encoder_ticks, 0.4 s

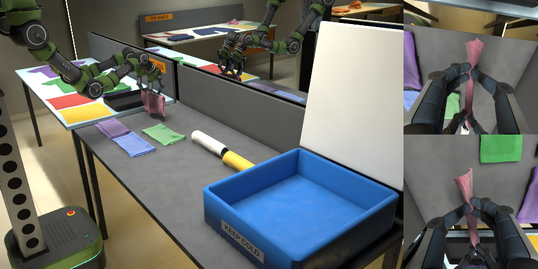R joints -13 32 77 -10 -68 -166, 716 -89 968, 4 0 -100, -100 0 -4, 0, tips 0 -8 144, 12 7 145, -12 7 146. L joints -18 34 74 -13 -67 -162, 716 45 968, 4 0 -100, 100 0 4, 0, tips 0 8 145, 12 -8 146, -12 -9 147. Torso joints 668. Base. Camera -242 -1892 1644, 52 74 -42, 81 -59 -4
1894,2416,2922,1934,1274,157,0,0,-8,144,12,7,145,-12,7,146,1846,2437,2886,1900,1282,205,0,0,8,145,12,-8,146,-12,-9,147,668,0,0,2048

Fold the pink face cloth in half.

1895,2416,2923,1934,1274,157,0,0,15,131,12,-10,137,-12,-12,137,1846,2437,2887,1900,1282,205,0,0,-19,130,12,11,136,-12,12,136,668,0,0,2048
